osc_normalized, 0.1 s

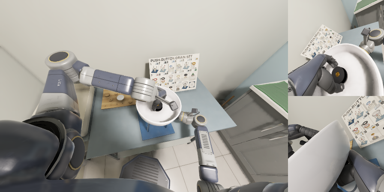R 403 6 138, -42 90 -14, 91 42 0, 15, tips 14 27 124, 15 67 125, 7 46 63, -10 43 56, -22 42 51. L 402 10 227, 0 0 -100, -93 38 0, 60, tips 15 -9 125, 24 -84 125, 7 -84 125, -10 -41 65, -21 -39 59. Base. Head 13 52. Camera 107 17 660, 60 14 -79, 23 -97 0

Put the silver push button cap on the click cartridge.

[0.000, 0.000, 0.000, 0.000, 0.000, 0.000, 0.99, 0.000, 0.000, 0.000, 0.000, 0.000, 0.000, 0.000, 0.000, 0.000, 0.000, 0.000, 0.000, 0.000, 0.000, 0.000, 0.003, 0.018, 0.078, 0.000, 0.000, 0.000, -0.25, 0.000, 0.000, 0.000, 0.000, 0.000, 0.000, 0.000, 0.000, 0.000, 0.000, 0.000, 0.000, 0.000, 0.000, 0.000, 0.000, 0.000, 0.000, 0.000, 0.000]
